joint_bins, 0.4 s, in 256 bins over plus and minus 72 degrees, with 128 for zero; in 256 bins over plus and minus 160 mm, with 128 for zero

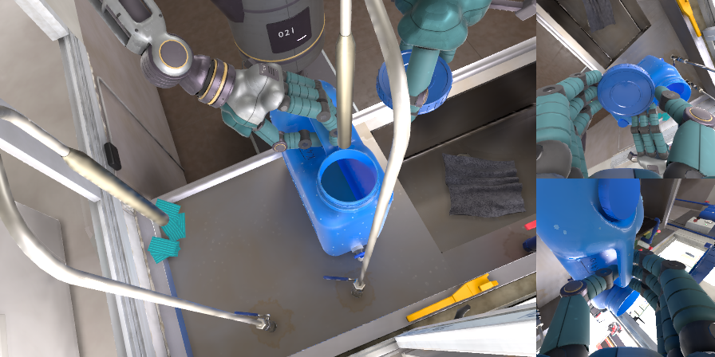R joints 26 21 20 114 36 33 -122, 700 -110 382, 35 66 -67, 1 71 70, 16, tips 0 -25 231, 37 10 234, 0 19 234, -37 19 234. L joints -3 37 28 70 146 -86 -10, 741 67 511, 1 0 -100, 74 -67 1, 123, tips 0 78 232, 37 -61 235, 0 -74 235, -37 -67 235. Torso joints 174. Camera 1098 -250 1128, -42 -1 -91, 35 92 -17

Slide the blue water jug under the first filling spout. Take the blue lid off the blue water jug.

128 128 128 128 128 128 128 26 128 111 134 128 134 130 128 138 131 128 139 131 128 128 128 128 128 128 128 137 128 128 128 128 128 128 128 128 128 128 128 128 128
